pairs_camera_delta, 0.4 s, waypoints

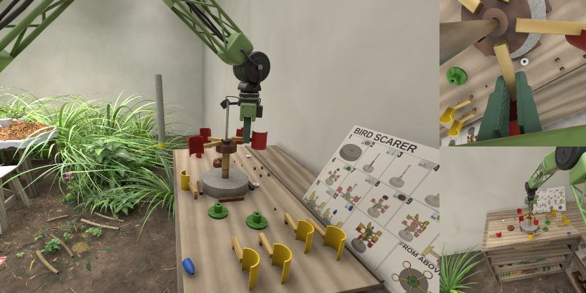R 89 -10 750, -3 95 32, 14 -31 94, 11. Base. Camera 413, 3 -95 -32

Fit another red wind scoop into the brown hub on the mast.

position x=+1 y=+12 z=+8 rotation rx=+0.1 ry=-3.0 rz=-1.0 grip=-11 | base forward=+0 left=+0 turn_left=+0.0
